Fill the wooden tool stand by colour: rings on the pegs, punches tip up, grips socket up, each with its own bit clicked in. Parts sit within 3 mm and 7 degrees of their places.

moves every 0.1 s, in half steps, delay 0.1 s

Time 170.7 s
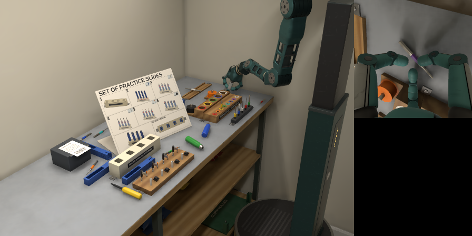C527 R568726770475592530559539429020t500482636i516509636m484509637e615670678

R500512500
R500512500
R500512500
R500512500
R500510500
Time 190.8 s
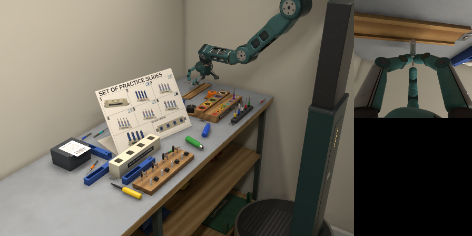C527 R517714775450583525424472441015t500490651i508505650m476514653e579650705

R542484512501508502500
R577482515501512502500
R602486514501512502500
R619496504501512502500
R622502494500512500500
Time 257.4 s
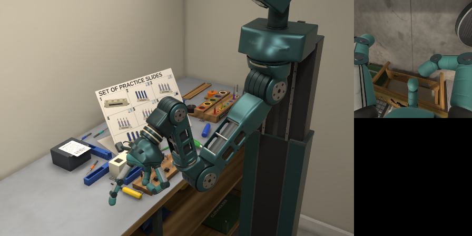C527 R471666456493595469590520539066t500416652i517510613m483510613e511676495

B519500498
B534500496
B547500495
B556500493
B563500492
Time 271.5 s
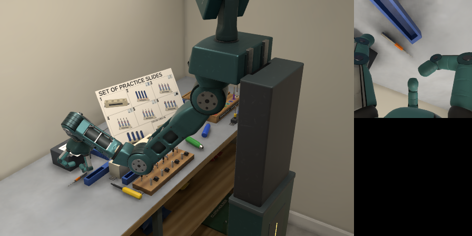C527 R399713555480598494477489403066t500415652i517510613m483510613e464684530

R522456496501520542500
R501440504498528551500
R484432514495538555500
R467428522491544556500
R461428529487546553500
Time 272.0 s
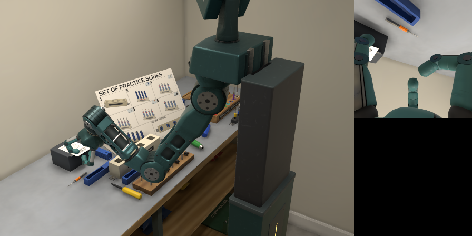C527 R400699556442582503461475411066t500415652i517510613m483510613e474691528

R459428534484548551500
R460428539482550551500
R463428544480550550500
R464428548478550548500
R469434552477552546500
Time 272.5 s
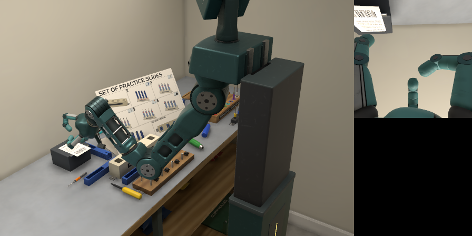C527 R389680566417551524447442438066t500415652i517510613m483510613e471689530

R472436555475552545500
R478440556473552544500
R484444558474554543500
R490450557474554541500
R494454559472554540500
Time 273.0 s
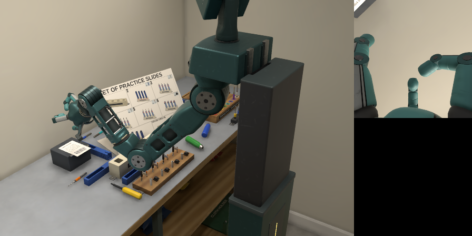C527 R383664582421528554455413479066t500415652i517510613m483510613e464683534

R500460558470556540500
R505466557471556538500
R508474554471556536500
R511478551471556536500
R509478548471556538500
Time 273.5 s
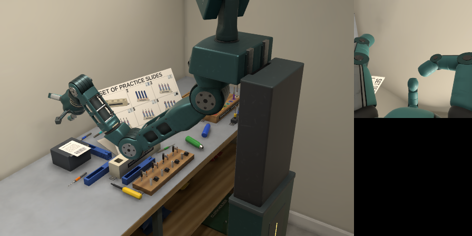C527 R384655595443522580483403514066t500415652i517510613m483510613e456674538

R508476546472556540500
R505476543474554541500
R501478540476554541500
R499482535476554543500
R496486530476552543500
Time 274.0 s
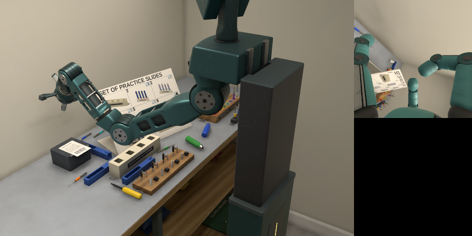C527 R386649608482530594534413535066t500415652i517510613m483510613e449663543

R493490527473552544500
R487492523471552544500
R483496518469550543500
R475498514470548541500
R467500514473542538500
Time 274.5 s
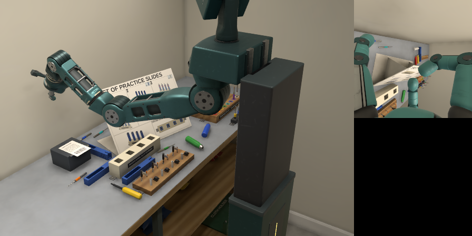C527 R384648614509551586577443526066t500415652i517510613m483510613e444647548

R461502512476534533500
R466504509486520521500
R473502507493510510500
R484502504
hold
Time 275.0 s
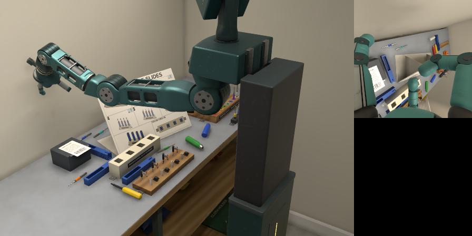C527 R376649617515565575592462514066t500415652i517510613m483510613e440629552

R500502500499498502500
hold
hold
hold
R500506500
R500516500e500514500
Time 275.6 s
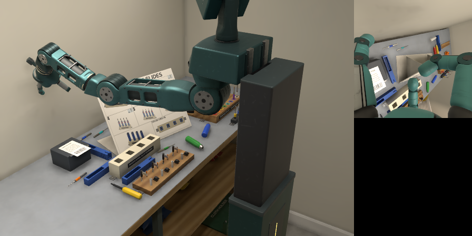C527 R376649617514565574592463515066t500415652i517510613m483510613e441629552

R500528500e500528500
R500540500e500540500
R500548500e500546500
R500546500e500544500
R500542500e500542500
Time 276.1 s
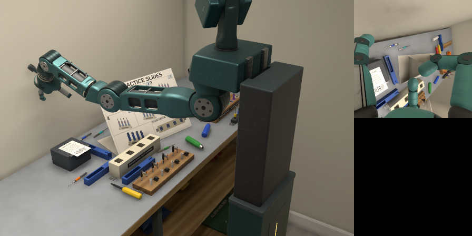C527 R376655617514565574592463515066t500415652i517510613m483510613e441636552

R500542500e500542500
R500538500e500538500
R500536500e500536500
R500534500e499536498
R501538498e498538499
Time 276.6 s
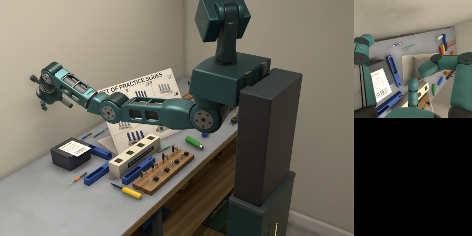C527 R376667617514565574592463515066t500415652i517510613m483510613e441647552

R500536500e500538500
R500540500e500540500
R500538500e500538500
R500536500e500536500
R500536500e500536500
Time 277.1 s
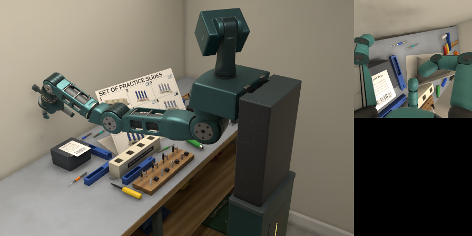C527 R376677617514565574592463515066t500415652i517510613m483510613e441657552

R500534500e500534500
R500534500e500536500
R500538500e500540500
R502544501e500544500
R500538500e500536500
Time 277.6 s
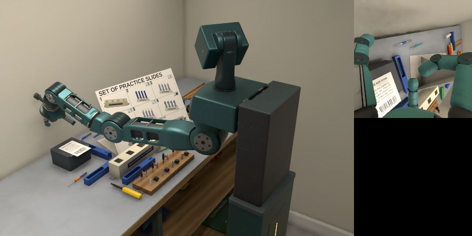C527 R376687617514565574592463515066t500415652i517510613m483510613e441666552

R500532500e498530501
R500530500e498532499
R500526500e498530499
R500516500
hold
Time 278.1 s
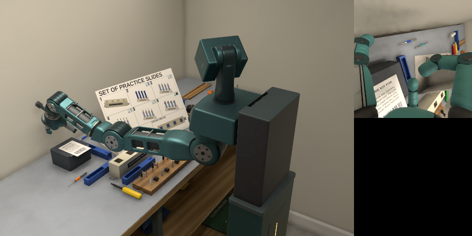C527 R376695617514565575592463515066t500415652i517510613m483510613e441675552

hold
hold
hold
hold
R516496523500504500500
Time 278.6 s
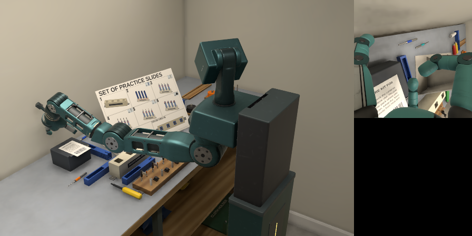C527 R376696617514565574592463515066t500415652i517510613m483510613e440676552

R537494548501510498500
R558508576501516498500
R567528587500518500500
R571550588500516500500
R565562578501514498500
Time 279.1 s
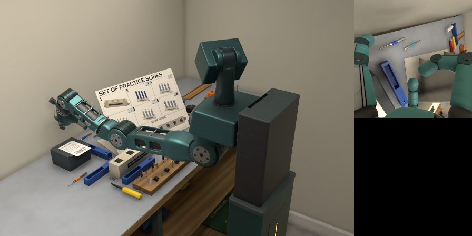C527 R388699632523565572593463505066t500415652i517510613m483510613e444677559

R552564558501510498500
R537554539501508498500
R519532520
hold
hold
